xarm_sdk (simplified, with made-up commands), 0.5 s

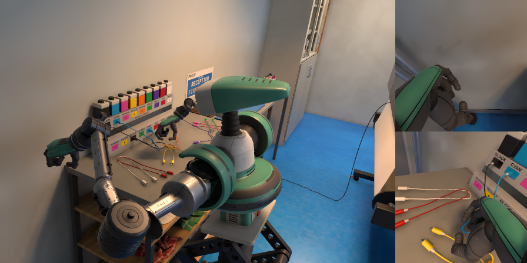R 481 -260 95, -19 30 -94, 80 60 3, 12, tips 17 28 107, 17 66 108, 6 43 75, -10 41 66, -22 39 60. L 489 339 224, 24 -11 -96, -89 -42 -17, 13, tips 17 -27 107, 17 -67 108, 6 -44 74, -10 -40 66, -21 -39 60. Base. Camera -269 937 756, 40 -83 -39, -88 -47 9
right.set_servo_cartesian([480.7, -260.0, 95.1, 178.2, -20.6, 127.5])
right.set_gripper_position(107)
right.move_thumb(17.1, 27.6, 106.6)
right.move_index(17.3, 66.2, 107.9)
right.move_middle(6.0, 43.2, 74.7)
right.move_ring(-9.7, 40.5, 66.2)
right.move_little(-21.5, 38.9, 59.7)
left.set_servo_cartesian([489.3, 339.1, 224.2, -169.7, -11.7, -67.2])
left.set_gripper_position(114)
left.move_thumb(17.2, -27.5, 106.6)
left.move_index(17.2, -67.0, 107.8)
left.move_middle(5.9, -43.6, 73.6)
left.move_ring(-9.7, -39.9, 66.0)
left.move_little(-21.5, -38.8, 59.6)
base.move(0.0, 0.0, 0.0)

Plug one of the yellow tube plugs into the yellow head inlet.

right.set_servo_cartesian([477.3, -238.2, 40.9, 180.4, -22.9, 143.9])
right.move_thumb(17.1, 27.5, 106.6)
right.move_index(16.8, 66.6, 107.6)
right.move_middle(6.0, 43.2, 74.8)
right.move_ring(-9.7, 40.8, 66.2)
right.move_little(-20.5, 39.0, 59.7)
left.set_servo_cartesian([489.4, 339.2, 224.0, -169.8, -11.7, -67.2])
left.set_gripper_position(115)
left.move_thumb(17.0, -27.0, 106.4)
left.move_index(17.4, -67.2, 107.4)
left.move_middle(5.8, -43.7, 73.9)
left.move_ring(-9.8, -40.2, 65.4)
left.move_little(-20.9, -39.0, 59.0)
base.move(0.0, 0.2, 0.0)
